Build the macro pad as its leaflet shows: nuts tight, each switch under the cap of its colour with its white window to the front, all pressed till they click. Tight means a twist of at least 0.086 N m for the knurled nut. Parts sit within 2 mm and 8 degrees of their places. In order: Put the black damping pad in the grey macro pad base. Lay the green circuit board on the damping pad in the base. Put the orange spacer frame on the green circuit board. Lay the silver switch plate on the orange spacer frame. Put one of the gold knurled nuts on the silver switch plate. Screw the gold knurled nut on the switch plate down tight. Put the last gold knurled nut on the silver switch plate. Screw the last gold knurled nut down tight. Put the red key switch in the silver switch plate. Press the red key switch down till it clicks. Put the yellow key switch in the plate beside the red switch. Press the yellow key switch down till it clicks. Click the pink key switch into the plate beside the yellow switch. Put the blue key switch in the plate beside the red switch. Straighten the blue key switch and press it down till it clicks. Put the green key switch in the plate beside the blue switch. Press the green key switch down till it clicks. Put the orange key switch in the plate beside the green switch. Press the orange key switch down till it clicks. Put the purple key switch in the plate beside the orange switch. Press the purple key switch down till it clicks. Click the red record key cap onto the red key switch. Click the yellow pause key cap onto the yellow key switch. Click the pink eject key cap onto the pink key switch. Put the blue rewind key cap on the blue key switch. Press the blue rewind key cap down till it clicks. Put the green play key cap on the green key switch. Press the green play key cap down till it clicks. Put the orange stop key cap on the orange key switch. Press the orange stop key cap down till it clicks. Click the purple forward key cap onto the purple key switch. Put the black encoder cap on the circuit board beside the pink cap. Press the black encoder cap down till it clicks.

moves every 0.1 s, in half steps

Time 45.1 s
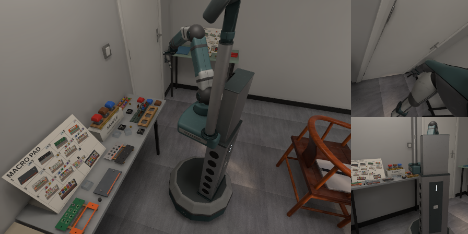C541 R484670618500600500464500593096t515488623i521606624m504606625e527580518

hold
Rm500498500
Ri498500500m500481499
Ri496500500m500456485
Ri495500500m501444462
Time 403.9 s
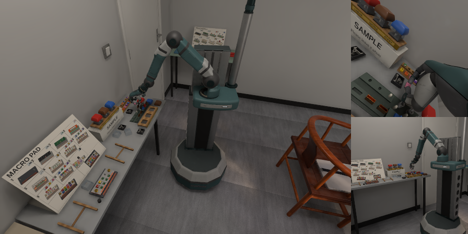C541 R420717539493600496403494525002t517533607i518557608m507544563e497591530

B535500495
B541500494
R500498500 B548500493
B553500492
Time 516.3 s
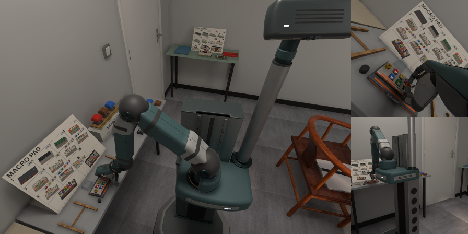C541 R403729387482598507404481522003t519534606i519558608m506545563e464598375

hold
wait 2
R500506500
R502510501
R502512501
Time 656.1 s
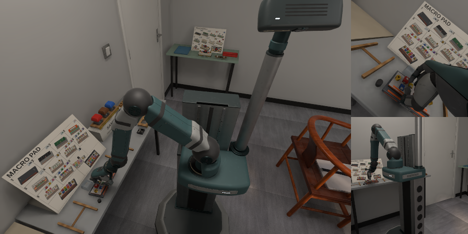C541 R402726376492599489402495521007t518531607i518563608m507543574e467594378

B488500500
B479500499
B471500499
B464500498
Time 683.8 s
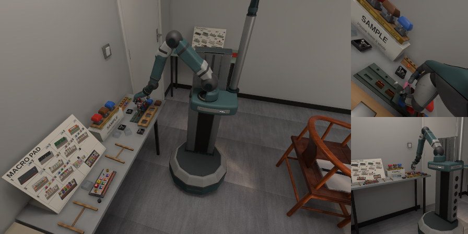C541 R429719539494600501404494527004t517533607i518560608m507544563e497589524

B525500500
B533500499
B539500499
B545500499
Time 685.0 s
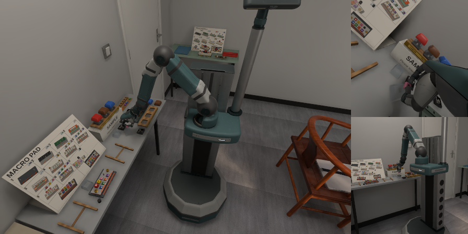C541 R416719476494600501404494527004t518533606i518560608m507545563e484589460

B575500498
B576500498
B575500498
B573500498
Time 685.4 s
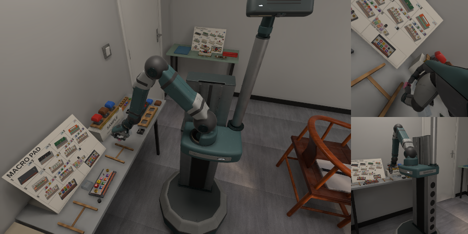C541 R410719446494600502404494528004t518533606i518560608m507545563e478589430

B570500499
B567500499
B564500499
B560500498
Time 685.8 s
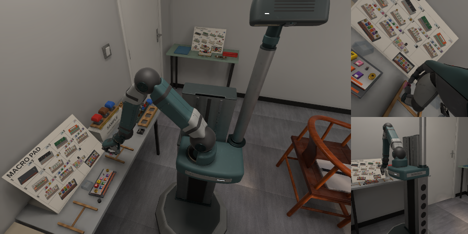C541 R405719422494600502404494528004t518533606i518560608m507545563e472589403

B554500498
B548500499
B542500499
B536500499
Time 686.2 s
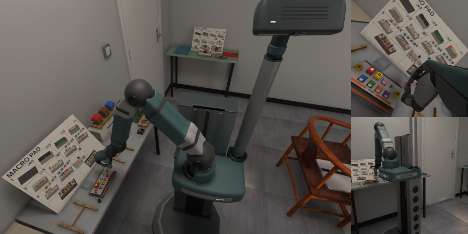C541 R400719399494600502404494529004t518533606i518560608m507545563e468589383

B529500499
B522500500
B514500500
B507500500
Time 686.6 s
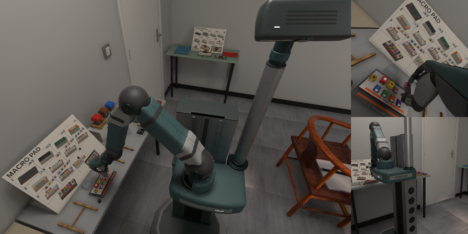C541 R398719390494600502404494529004t518533606i518560608m507545563e466589373

hold
hold
hold
R500518497
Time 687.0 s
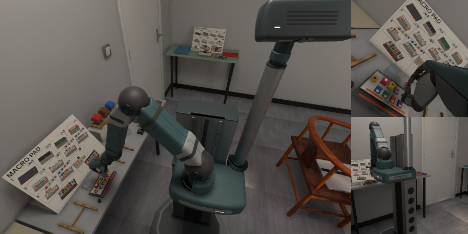C541 R398719389494600502404494529004t518533606i518560608m507545563e466589373

R498534496
R497540495499500502500
R497536495
R500522497
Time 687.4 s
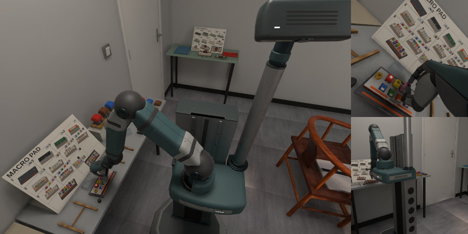C541 R397726388494600501404494529004t518533606i518560608m507545563e461594374

hold
hold
R501500498
hold
R500500500
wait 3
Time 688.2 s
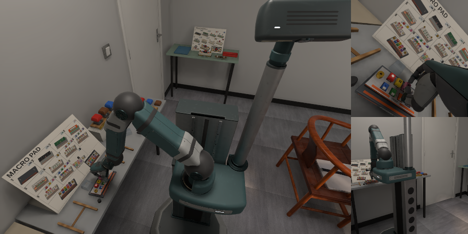C541 R397728388494600501404494529004t518533606i518560608m507545563e460595374

R500506503
R500510503
hold
hold
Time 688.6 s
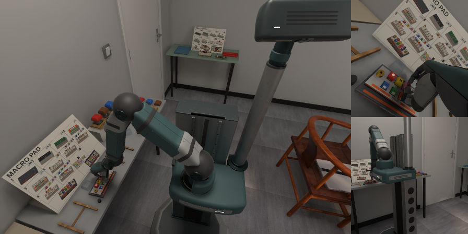C541 R397729389494600501404494529004t518533606i518560608m507545563e459596374

hold
hold
hold
hold
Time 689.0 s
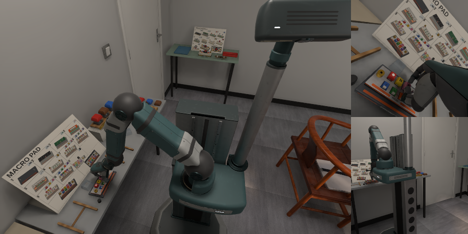C541 R397729389494600501404494529004t518533606i518560608m507545563e459596374

hold
R500504500
R500508500
hold
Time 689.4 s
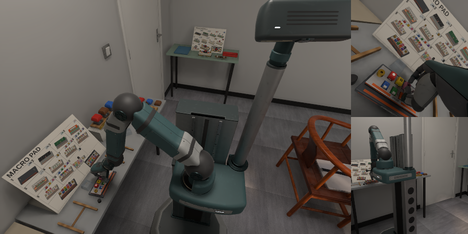C541 R397730388494600501404494529004t518533606i518560608m507545563e459596374

Rt500507497i501492496
hold
hold
hold
R500500500
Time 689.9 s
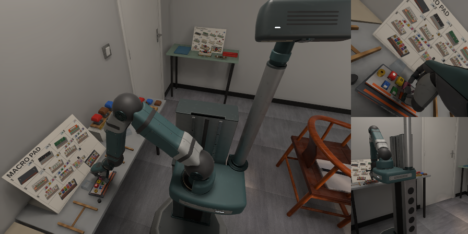C541 R397730388494600501404494529004t518533606i518560608m507545563e459596374

hold
hold
hold
R500500500
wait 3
Rt500505498i501495497
Rt500501499i500498499
Rt500499500i500501500
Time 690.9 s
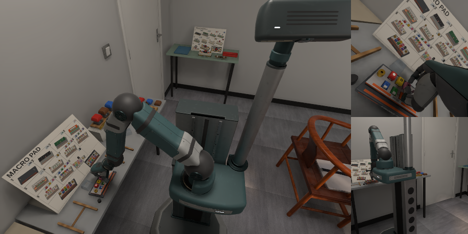C541 R397730388494600501404494529004t518533606i518560608m507545563e459596374

Rt500497500i500503500
Rt500497501
Rt500499500m500499503
R500496500m500498507
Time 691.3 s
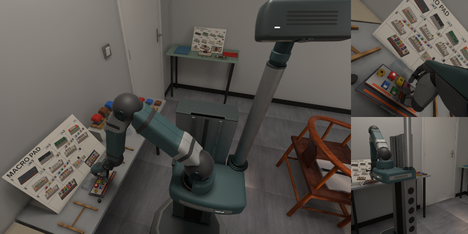C541 R397730388494600501404494529008t518530607i518563608m507545563e459596374

R500486500m500498508
R500474500m500499507
R500462500m499500505
R499454502
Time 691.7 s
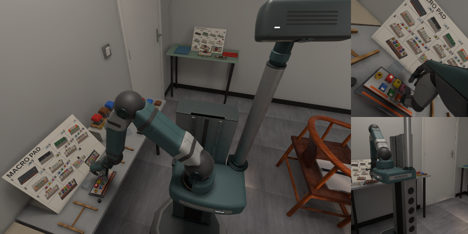C541 R397725388494600501405494529007t518531606i518563608m507543572e462593374

R500458500
R500470500m500501501
R500486500
hold
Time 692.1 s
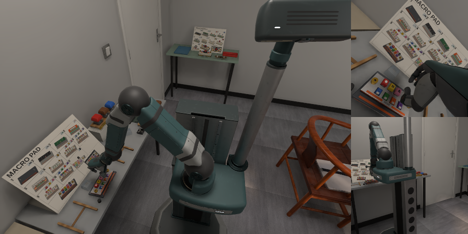C541 R397718389494600501405494529007t518531606i518563608m506543574e466588372

hold
hold
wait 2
B497500500
B491500500
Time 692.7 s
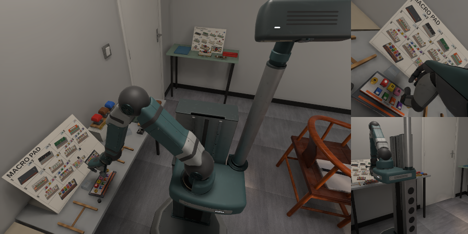C541 R397718389494600501404494529007t518531606i518563608m506544574e466588373

B484500500
B478500501
B472500501
B466500501
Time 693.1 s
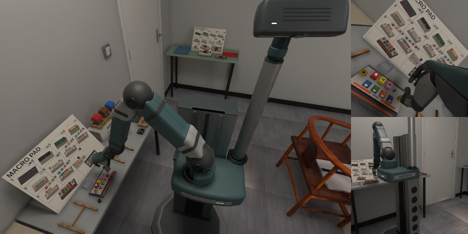C541 R400718399494600501404494529007t518531606i518563608m506544574e468588381

R502498501 B460500500
B455500501
B449500501
B445500501
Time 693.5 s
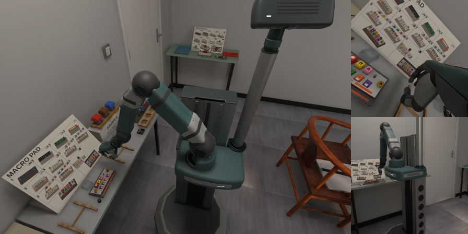C541 R403718414494600501404494529007t518531606i518563608m506544574e472588398

B441500501
B437500501
B433500501
B429500501
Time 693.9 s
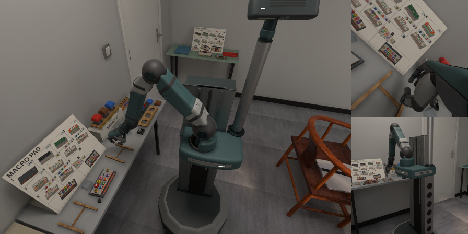C541 R408718439494600501404494528007t518531606i518563608m506544574e477588424

B427500501
B426500501
B424500501
B423500501
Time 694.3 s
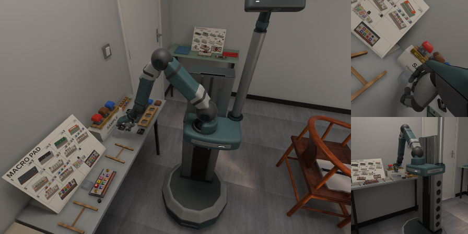C541 R416718473494600501404494528007t518531606i518563608m506544574e484588453

B422500501
B423500501
B423500501
B425500501
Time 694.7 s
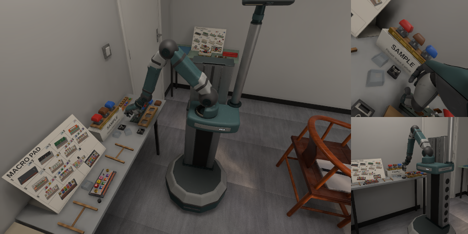C541 R422718504494600501404494528007t518531606i518563608m506544574e490588484

B425500501
B428500501
B431500501
B435500501
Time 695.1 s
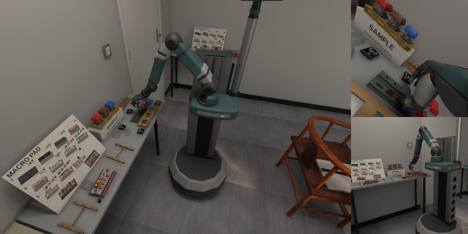C541 R428718533494600501404494528007t518531606i518563608m506544574e496588514

B438500501
B442500501
B446500501
B451500501
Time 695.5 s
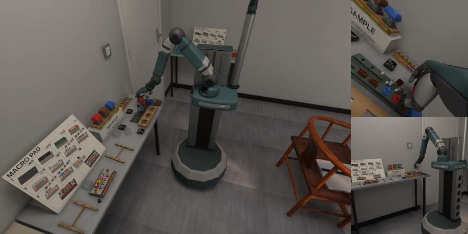C541 R433718555494600501404494528007t518531606i518563608m506544574e501588538

B456500501
B462500501
B468500501
B473500500
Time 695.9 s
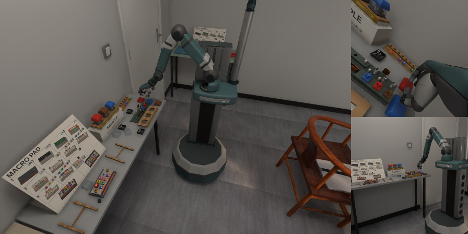C541 R436718570494600501404494527007t518531606i518563608m506544574e504588554

B480500500
B486500500
B493500500
hold
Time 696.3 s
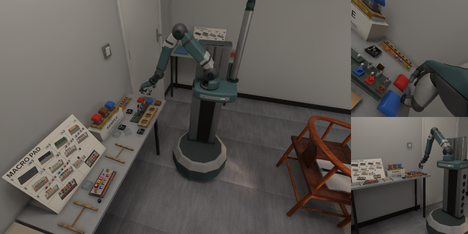C541 R437718575494600501404494527007t518531606i518563608m506544574e506588560

hold
hold
hold
R482504500
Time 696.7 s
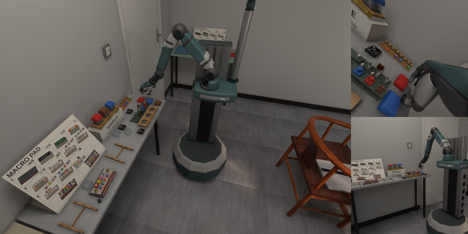C541 R437718575494600501404494527007t518531606i518563608m506544574e506588560

R462508499
R439512498497500500500
R423512498
R413516498496500502500
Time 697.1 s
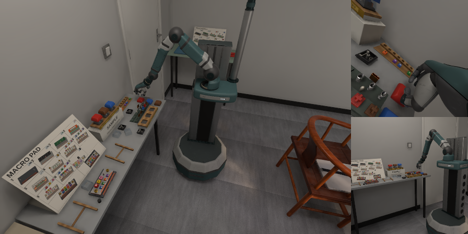C541 R423721575494600499404494527007t518531606i518563608m506544574e500594560

R408518498496500502500
R403518497496500502500
R403518497496502502500
R416524498496502502500
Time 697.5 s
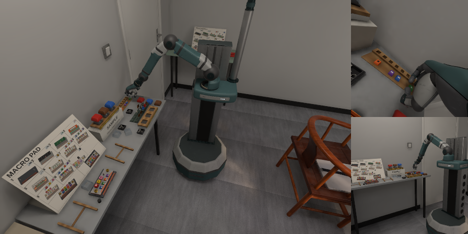C541 R406724574494600496404495528007t518531606i518563608m506544574e492605560

R432530498
R457534498499500502500
R482532500
R496520502
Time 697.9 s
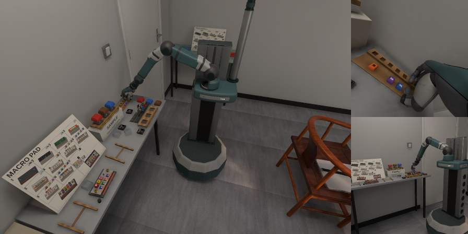C541 R396731574494600495404495528007t518531606i518563608m506544574e486615560

R500508500
hold
hold
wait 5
R496510489
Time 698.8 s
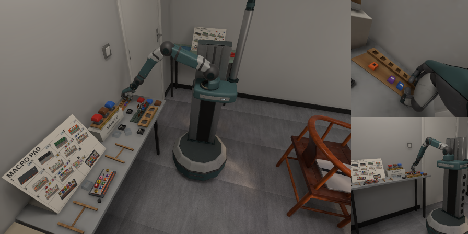C541 R396732574493600495404495528007t518531606i518563608m506544574e486616560

R494520479500498500500
R494526482500498500500
R498522493
R500512500500500500500
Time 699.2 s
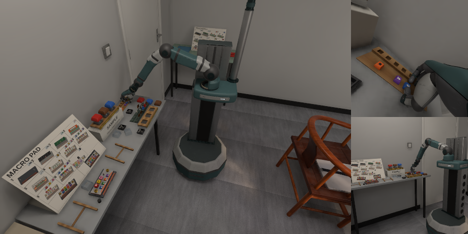C541 R395736571493600495404495527007t518531606i518563608m506544574e484619559

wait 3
Ri499500500
hold
hold
Rt500505500i501495500
hold
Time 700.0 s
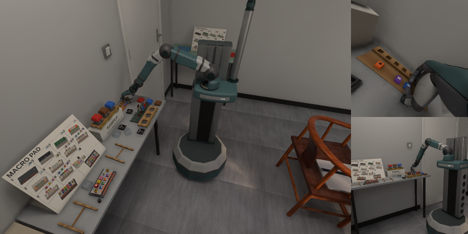C541 R395736571493600495404494527006t518532606i518562608m506544574e484619559

hold
Rt500500499i500499499
Rt500502498i500496498m500500499
Rt500505497i501494497m500500497
R501496498t500506497
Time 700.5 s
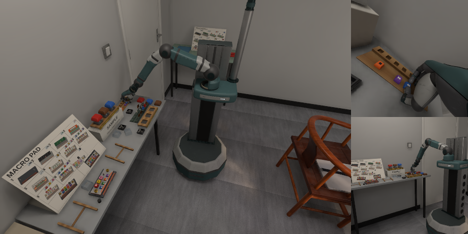C541 R395736571493600495404495527004t518533606i518560607m506544573e484619559

R501486498t500507497i501493497m500500497
R500468500m500500497
R500454500t501508497m500500497
R500450500m500500497
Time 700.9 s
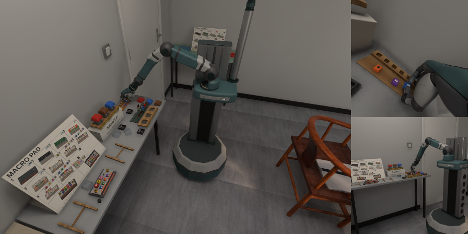C541 R395731571493600495404495527004t518533607i518560608m506544569e486615559

R500458500
R500472500m500500497
hold
hold
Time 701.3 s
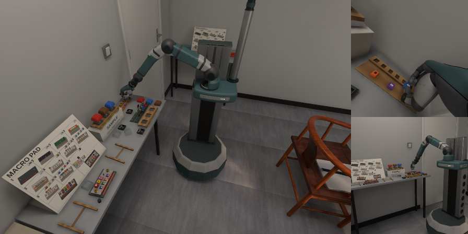C541 R395725571493600495404495527004t518533607i518560608m506544566e488611558

Rm500501497
hold
hold
R521496494
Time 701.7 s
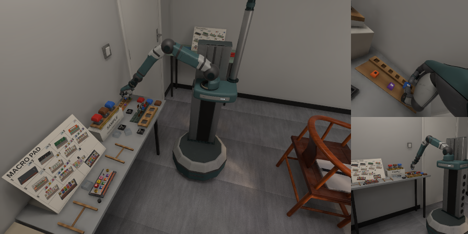C541 R395725571493600495404495527004t518533607i518560608m506545563e488611558

R543492486
R568488478499500502500
R586488472
R598488467
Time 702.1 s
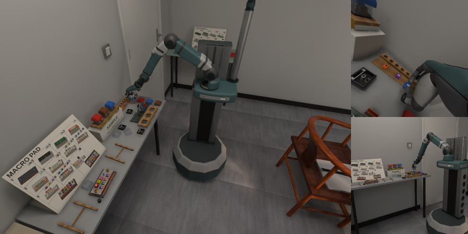C541 R407723567492600494404494527004t518533607i518560608m506545563e493602557

R602486465498500499500
R598486467498500499500
R591488469498498499500
R570492475
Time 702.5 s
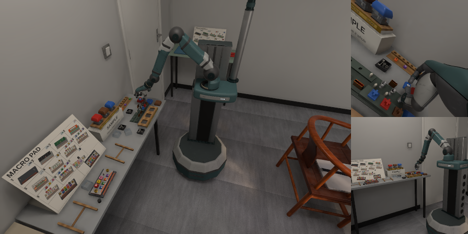C541 R427720561492599493404494526004t518533607i518560608m506545563e501592554

R549494481
R526498491498500499500
hold
hold
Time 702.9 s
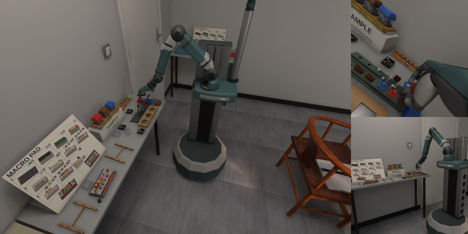C541 R434719558492599492404494526004t518533607i518560608m506545563e504589553

R498500499
hold
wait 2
B501500500
B505500501
